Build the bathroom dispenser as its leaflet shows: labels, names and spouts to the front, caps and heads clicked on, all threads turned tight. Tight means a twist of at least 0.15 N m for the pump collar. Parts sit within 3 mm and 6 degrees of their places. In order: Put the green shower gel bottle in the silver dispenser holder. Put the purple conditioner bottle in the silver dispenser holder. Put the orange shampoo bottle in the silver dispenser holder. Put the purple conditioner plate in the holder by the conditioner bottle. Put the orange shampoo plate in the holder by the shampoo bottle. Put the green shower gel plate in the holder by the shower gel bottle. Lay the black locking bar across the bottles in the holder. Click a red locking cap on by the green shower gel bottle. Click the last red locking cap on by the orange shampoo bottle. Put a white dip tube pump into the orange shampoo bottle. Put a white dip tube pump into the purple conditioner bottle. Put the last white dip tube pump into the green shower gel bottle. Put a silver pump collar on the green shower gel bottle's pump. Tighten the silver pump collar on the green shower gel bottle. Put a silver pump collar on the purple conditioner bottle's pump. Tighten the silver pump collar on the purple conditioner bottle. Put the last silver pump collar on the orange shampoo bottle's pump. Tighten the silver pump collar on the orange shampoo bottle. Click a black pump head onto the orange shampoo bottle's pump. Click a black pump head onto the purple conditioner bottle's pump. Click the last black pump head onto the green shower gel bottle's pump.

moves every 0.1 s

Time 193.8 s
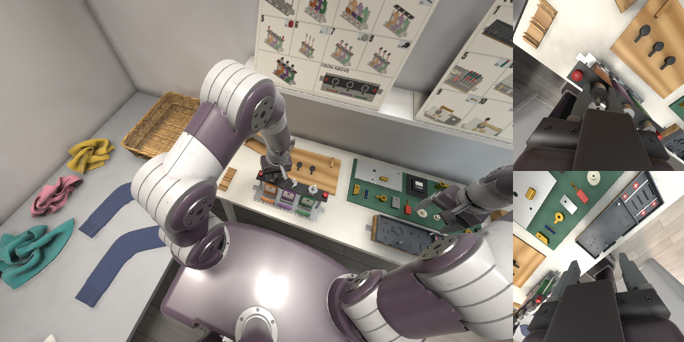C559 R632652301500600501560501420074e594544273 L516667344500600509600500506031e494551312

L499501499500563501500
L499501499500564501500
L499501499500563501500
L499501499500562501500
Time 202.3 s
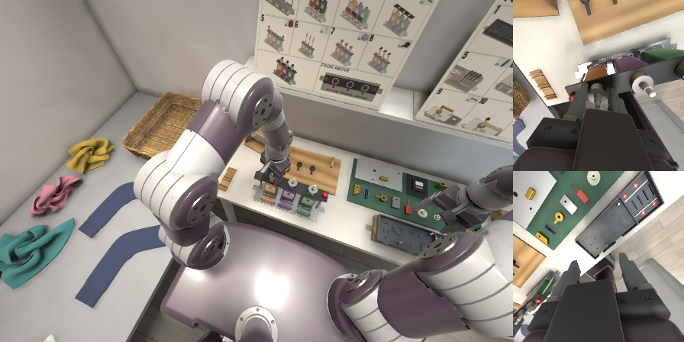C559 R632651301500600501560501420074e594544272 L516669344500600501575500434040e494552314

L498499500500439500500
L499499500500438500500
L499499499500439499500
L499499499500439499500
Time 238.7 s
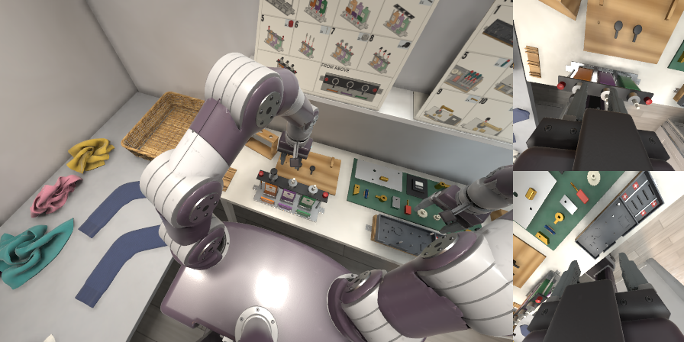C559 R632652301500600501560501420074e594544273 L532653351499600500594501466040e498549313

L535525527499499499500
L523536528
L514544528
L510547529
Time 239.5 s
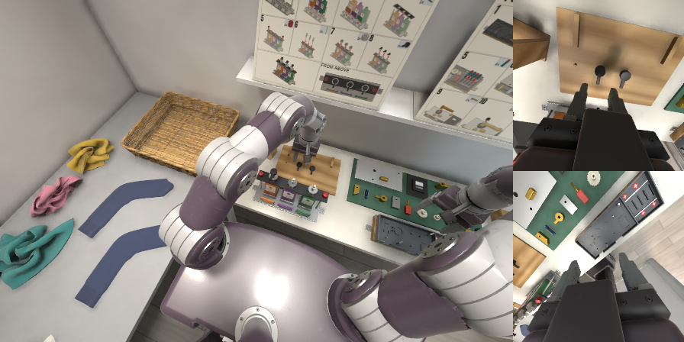C559 R632652301500600501560501420074e593544272 L548685374499600498594500467040e514583334

L503520512
L500509506
hold
L499499500
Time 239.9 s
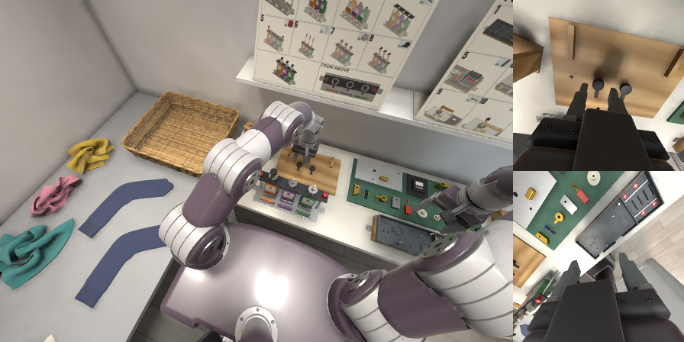C559 R632651301500600501560501420074e593544272 L549691377500600499594500466040e515590336

hold
hold
hold
L499505500
L499511500
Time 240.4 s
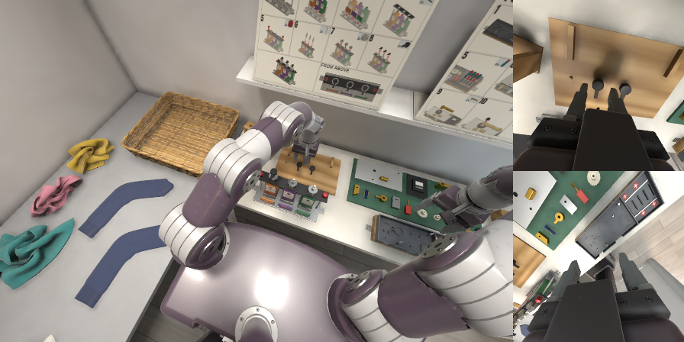C559 R632651301500600501560501420074e594544272 L549691377500600499594500466040e515590336

L498516500501499500500
L498516500
L499514499500500500500
L499509499
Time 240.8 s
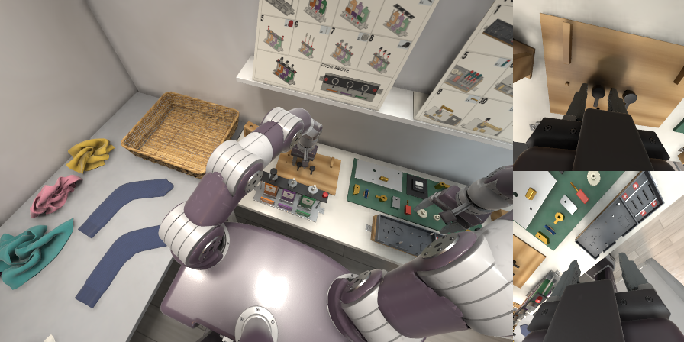C559 R632651301500600501560501420074e594544272 L549698377500600499594500467040e515595337

L499504499
hold
hold
L499499500500500500472
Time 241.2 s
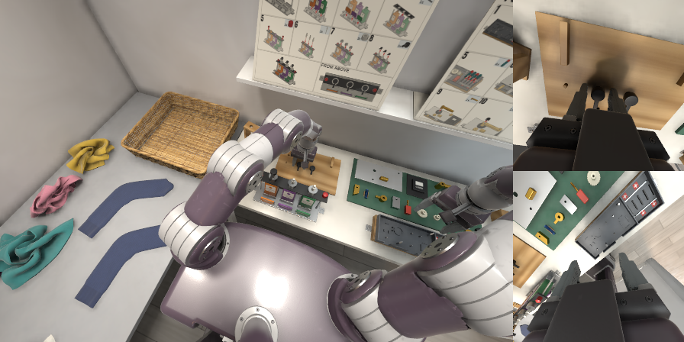C559 R632651301500600501560501420074e594544272 L549699377500600499594500467040e516596337

hold
hold
L499499499
hold
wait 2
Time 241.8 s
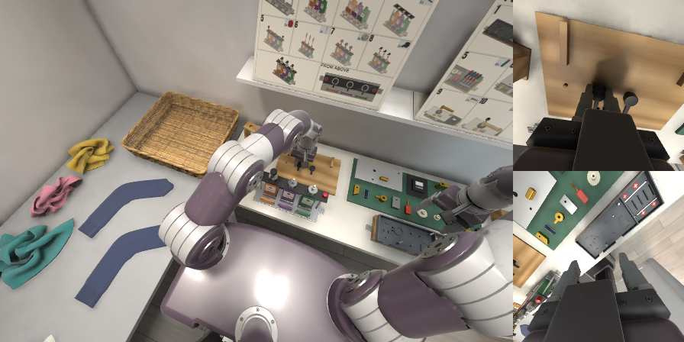C559 R632651301500600501560501420074e594544272 L549699377500600499594500467023e516597337

L499492500
L498484498
L495474491
L493466483
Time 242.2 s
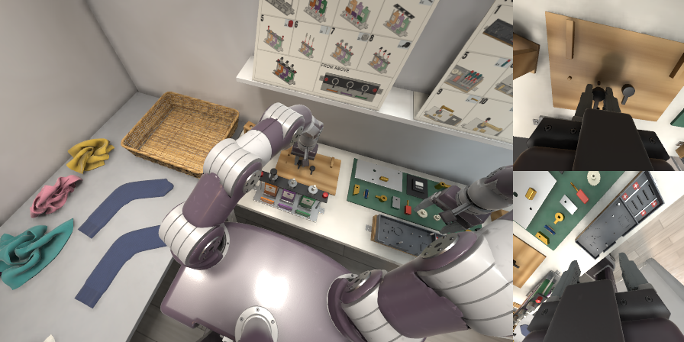C559 R632652301500600501560501420074e593544272 L548692375500600500594500467023e515591335

L491460477500500500500
L489458474
L488457473
L488457472
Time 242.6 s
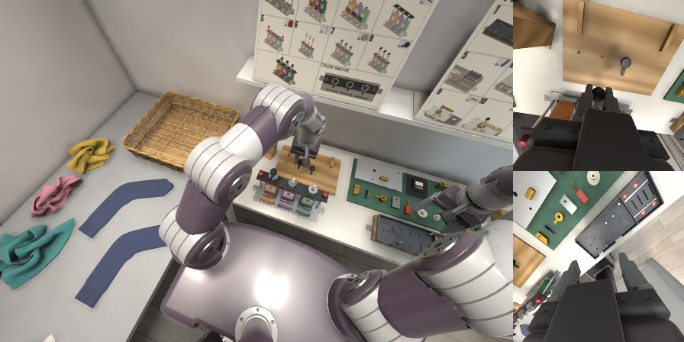C559 R632651301500600501560501420074e594544272 L544675365500600501594500467023e511572328

L488458471
L487460469
L485464465
L483469462499501501500
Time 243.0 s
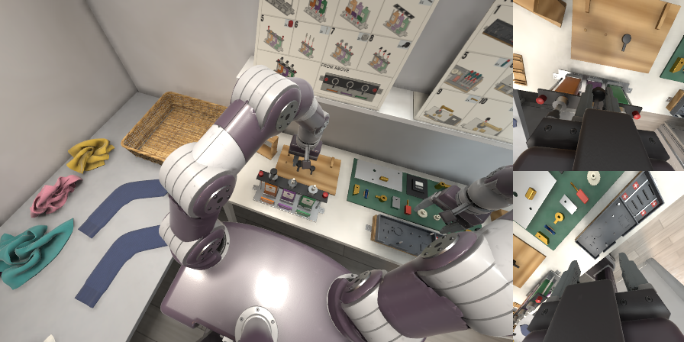C559 R632652301500600501560501420074e594544272 L539659352500600501594500467023e504556317

L483477462
L484483465499502500500
L487490472
L491494481
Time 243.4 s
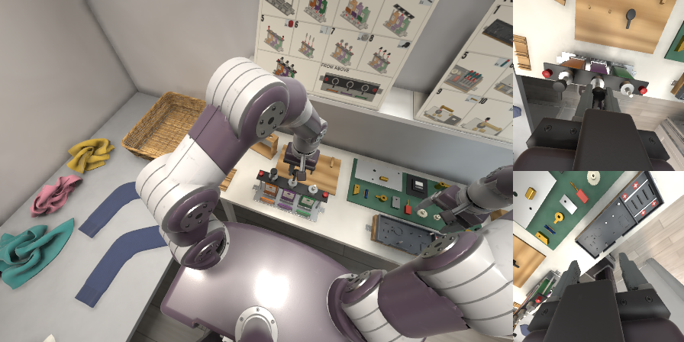C559 R632651301500600501560501420074e594544273 L534653339500600501594500465023e498547307

L495497490
hold
hold
hold
hold
